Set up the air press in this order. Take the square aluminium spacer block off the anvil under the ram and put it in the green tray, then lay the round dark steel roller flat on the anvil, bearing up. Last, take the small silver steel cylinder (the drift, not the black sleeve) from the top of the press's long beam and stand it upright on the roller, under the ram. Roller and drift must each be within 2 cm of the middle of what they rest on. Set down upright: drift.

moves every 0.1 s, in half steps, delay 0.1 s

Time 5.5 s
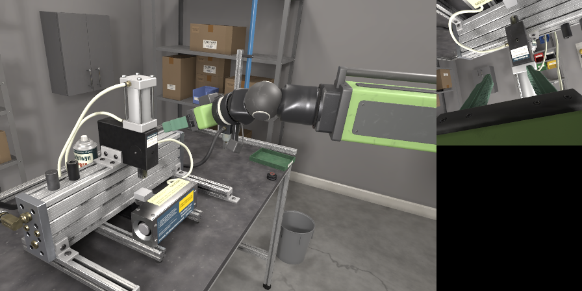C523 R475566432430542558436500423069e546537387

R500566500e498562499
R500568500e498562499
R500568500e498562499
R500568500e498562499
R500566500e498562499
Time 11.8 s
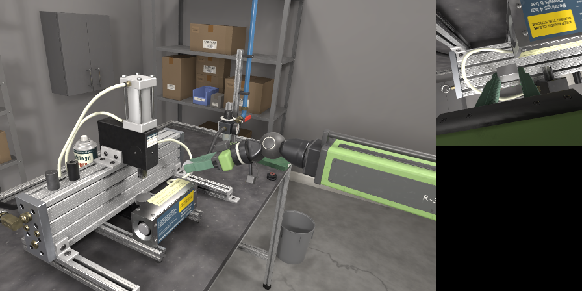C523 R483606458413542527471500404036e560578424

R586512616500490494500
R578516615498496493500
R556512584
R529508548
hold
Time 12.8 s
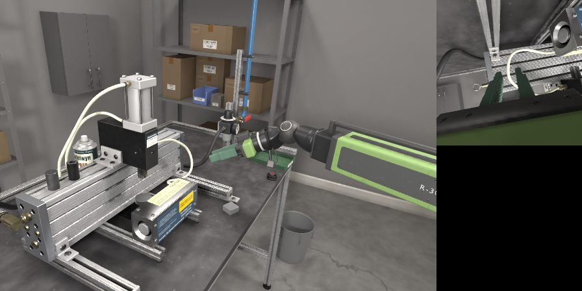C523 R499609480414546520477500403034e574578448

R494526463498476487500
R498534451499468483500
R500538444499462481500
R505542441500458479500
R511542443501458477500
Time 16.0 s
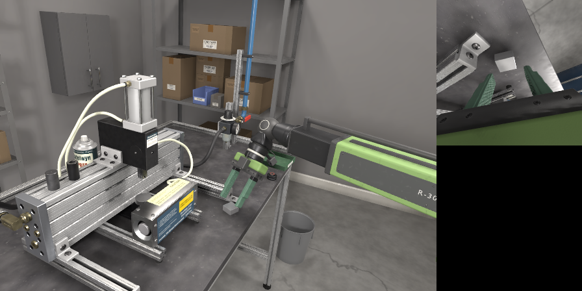C523 R515637456458583464565500424060e561581462

R494532498516500480500
R496534499520500477500
R498532499520500475500
R500524500518500480500
R500516500513500485500
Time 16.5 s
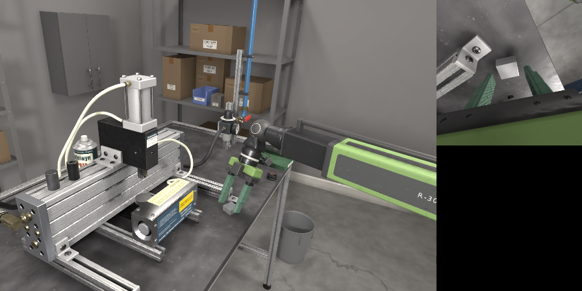C523 R514642456468591472565500424060e554582457

R500510500509500490500
hold
hold
R500500500500500500465
R500498500500500500500
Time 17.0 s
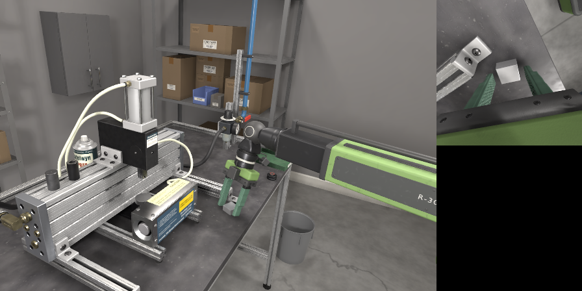C523 R514645456475594478565500424060e550582454

hold
hold
R500500500
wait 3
R500496500497500503500
R498492501493500508500
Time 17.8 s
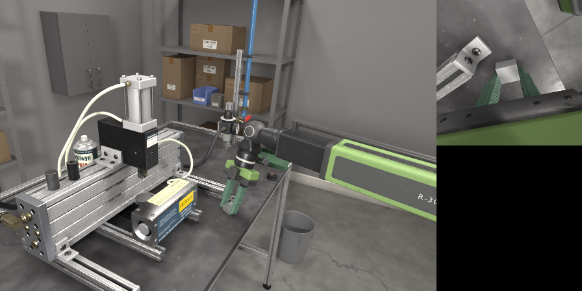C523 R514645456475594478565500424036e550581454

R498482501487500515500
R495472503481500521500
R496460505475500528500
R498448506471500533500
R503438509468500536500
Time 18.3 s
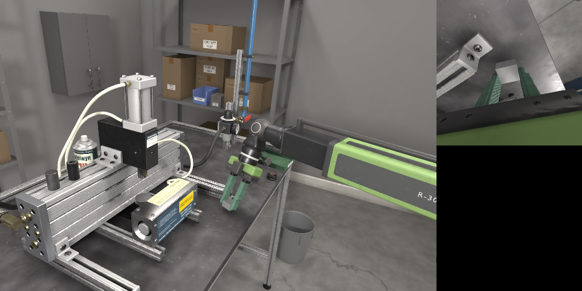C523 R513640456464588468565500424036e555581459

R509430513468500538500
R516428532470502537500
R521430554473504534500
R527448583480508523500
R529470607488508513500
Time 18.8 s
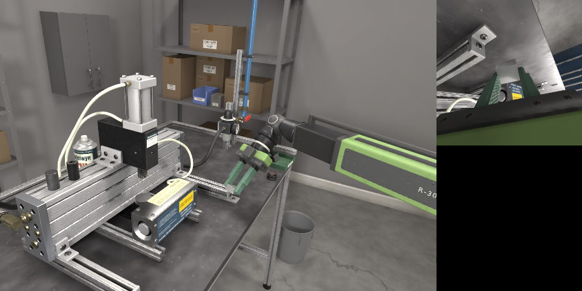C523 R516627462444568453564500423036e567581472

R531488620494510505500
R534496625499510502500
R538500624500512500500
R540500623502512501500
R545502622500512500500
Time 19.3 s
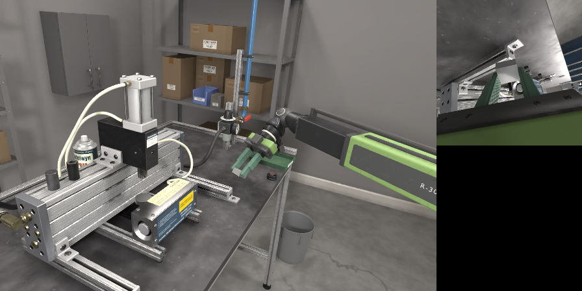C523 R523624486438564454559500419036e576581492

R547502621500512500500
R552502618500510500500
R553502614500510500500
R558502613500510500500
R558500611500510500500
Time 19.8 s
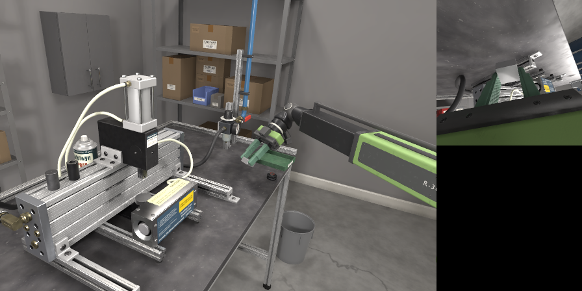C523 R532624509435564459553499415036e585581512

R563500609500510500500
R566500607502510501500
R566502606502510501500
R570502602500510500500
R572502601500510500500
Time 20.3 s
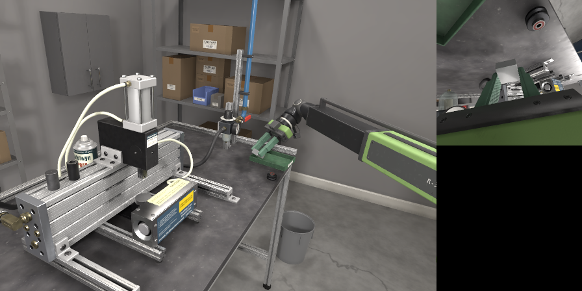C523 R545624531433564464547500412036e596581530

R575502598500510500500
R576502596501510498500
R575508591501510496500
R562526579507508485500
R548548564512506474500
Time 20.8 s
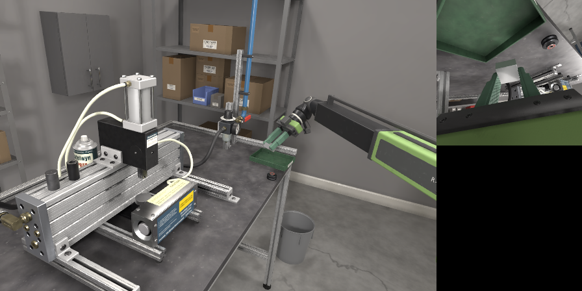C523 R560625550431565468542499409036e610581545

R527564542517504463500
R515570525519502458500
R507566512519502458500
R504558507518500460500
R507548506517500463500
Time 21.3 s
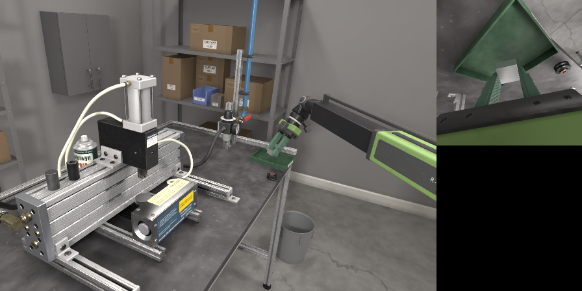C523 R564637557449583478539500408036e606581548

R507538504514500469500
R507528504512500474500
R506520502508500481500
hold
R502506501502500494500
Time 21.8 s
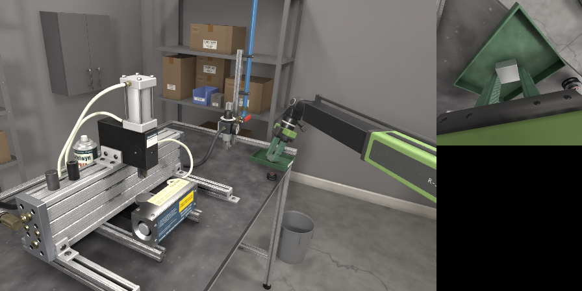C523 R565643558465593485539500408036e597581544

hold
hold
hold
R499502502500500500524
hold
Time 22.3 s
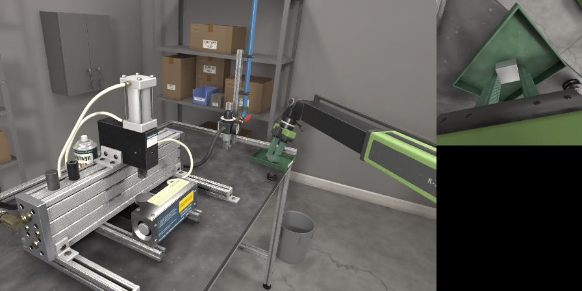C523 R566644558467593486540500408037e595581543

hold
hold
R500496500497500503500
R500492500496500507500
R498484499493500515500
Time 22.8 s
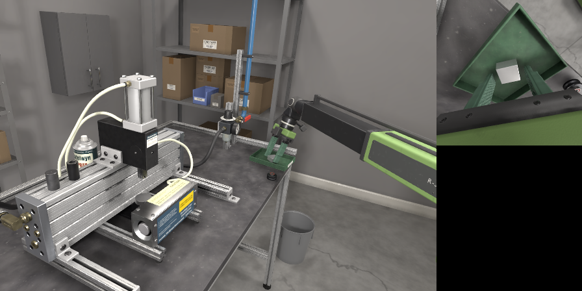C523 R566644558467593485540500408060e595581544

R498476499491500522500
R499464498486502531500
R500452494484502539500
R499442477483506543500
R495438453484512541500
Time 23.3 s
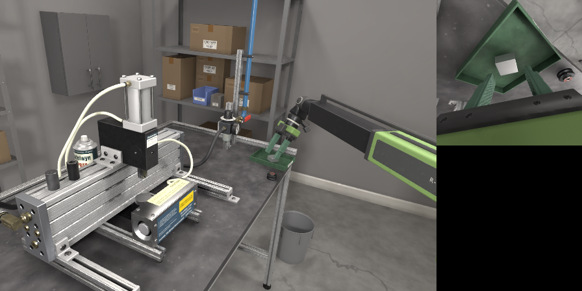C523 R565638558450584479539500408060e603581547

R491442426487518538504
R488452409489524530500
R484460399493526523500
R484466399494528519500
R488470402495528517504
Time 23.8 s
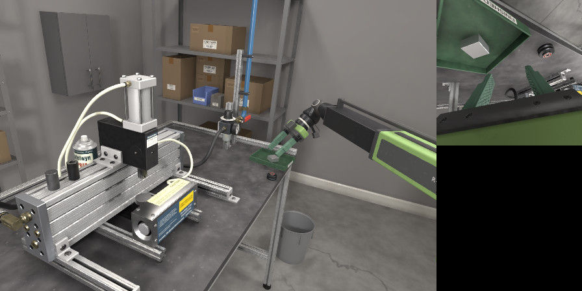C523 R563628542431570482526500403064e615581533

R490470407495526515500
R493472412497524516500
R494472417497524516500
R497476428498522514500
R498480443499518510500
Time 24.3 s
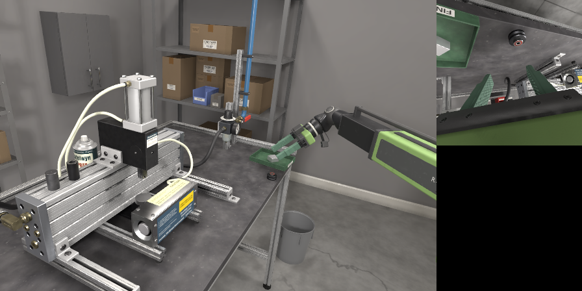C523 R562622524421561494508500400068e620581506

R499486460500512508503
hold
hold
hold
hold
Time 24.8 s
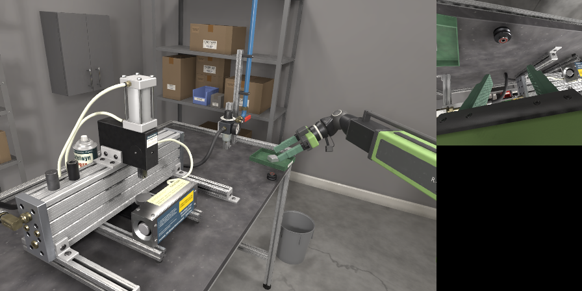C523 R562620518418558499501500400071e622581494

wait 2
R500504500
R500518500e500518500
R500536500e500536500
R500556500e498550499
R500568500e496558501
R500572500e496560501
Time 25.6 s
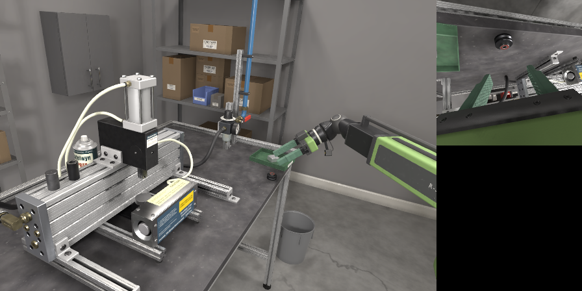C523 R562626518419558499501500400071e622586494

R500566500e498562499
R500554500e502558501
R500534500
hold
hold
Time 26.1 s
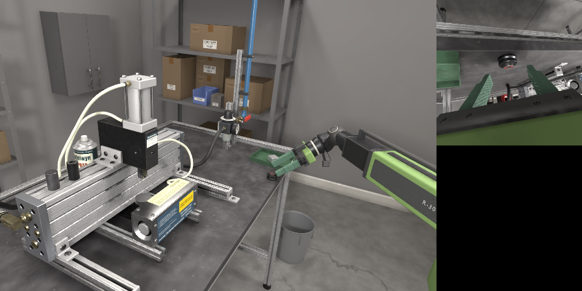C523 R562637518418558499501500400071e622597494

hold
R496510501501500496496
R490518499501500490492
R486526498500500485500
R486530498501500484497
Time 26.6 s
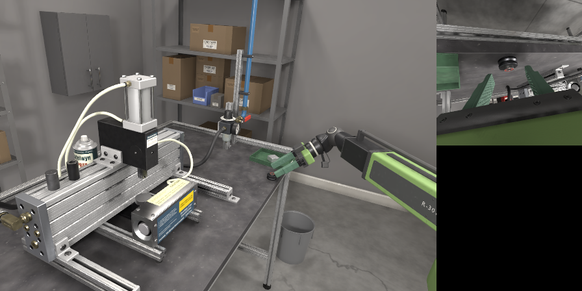C523 R561638518420560499501500400063e621598494

R488528498501500484500
R488526498500500485500
R492518500
hold
hold
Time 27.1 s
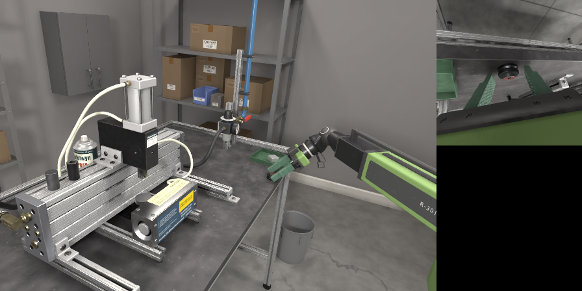C523 R559643518426567499501500400060e615598494

hold
hold
R500500500500500500467
hold
hold
hold
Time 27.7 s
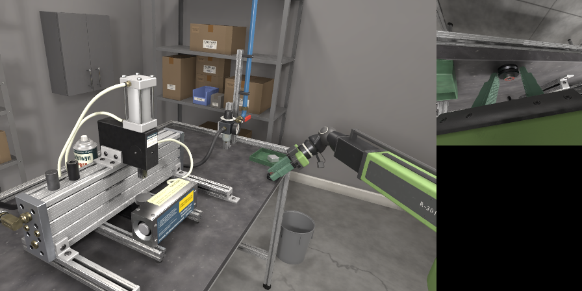C523 R559643518426568499501500400038e615598494

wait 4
R500496500
R500484500e500486500
R500466500e500468500
R500446500e504452499
R500430500e506442500
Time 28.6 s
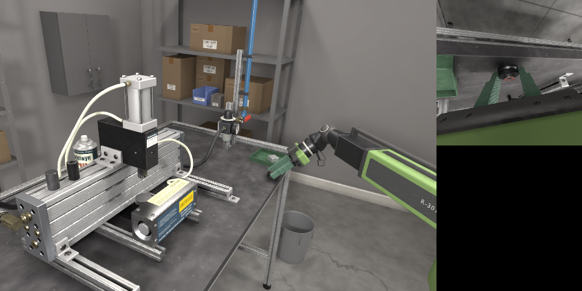C523 R559640518426568499501500400039e615596494

R500426500e506440500
R500426500e506438500
R500428500501500498500e504438499
R500436500e500438500
R500452500e496446501
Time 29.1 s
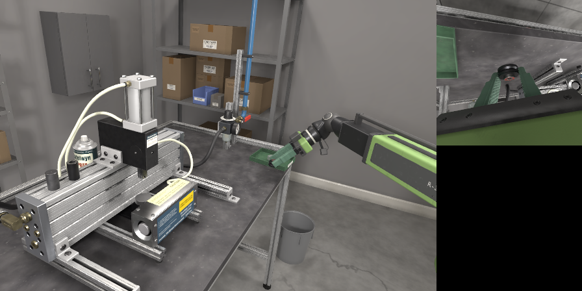C523 R559627518425566499501500400039e615584494

hold
hold
hold
hold
R488496492499500502500
R472494483
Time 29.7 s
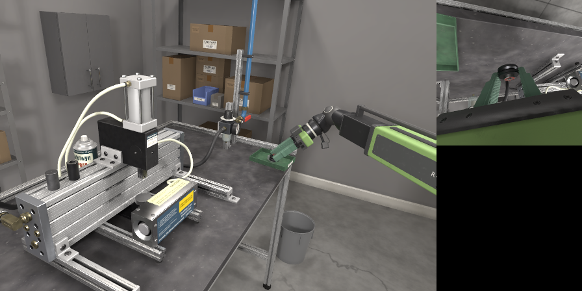C523 R559623518426568499501500400039e615577494

R447490467500500506500
R426486455500500508500
R406480438501500511500
R393476426500500513500
R387472416500502515500
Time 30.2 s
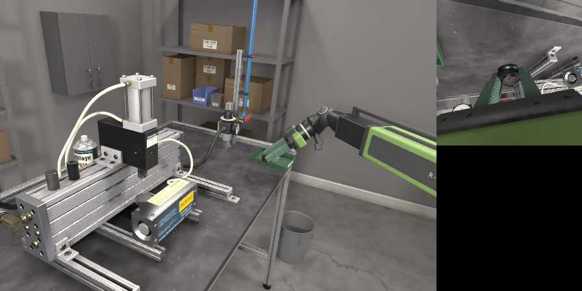C523 R548621511424565499501500400039e608577488

R385470409499502516500
R387470403499502516500
R390468400499500516500
R393468397499500516500
R398468394499500516500
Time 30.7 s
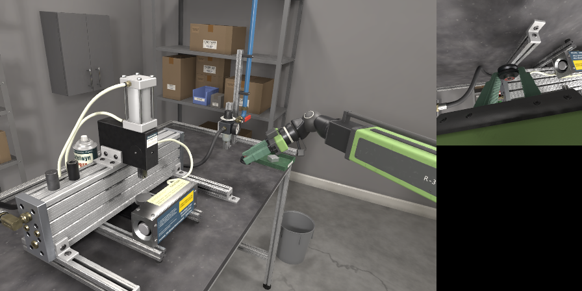C523 R526616493418557500500500400039e593577471

R399468392499502516500
R401468391499504516500
R399470392500506515500
R398472394500510513500
R394474399500514513500
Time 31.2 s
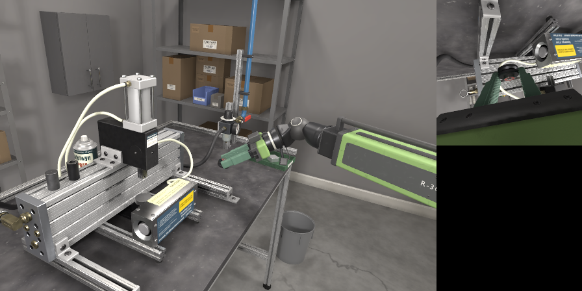C523 R505610472413549502498500400039e580577452

R393478403501518511500
R393482405502522509500
R395486406502524507500
R401488406501526504500
R405490405501528504500
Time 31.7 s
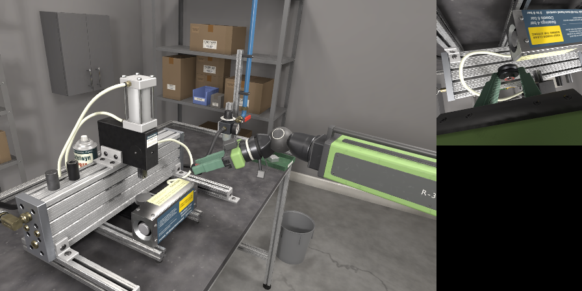C523 R484606453411543513485500401039e564577429

R414492405501530502500
R416496410499532502500
R418508438499530498500
R421520470496528493500
R427530501494522486500
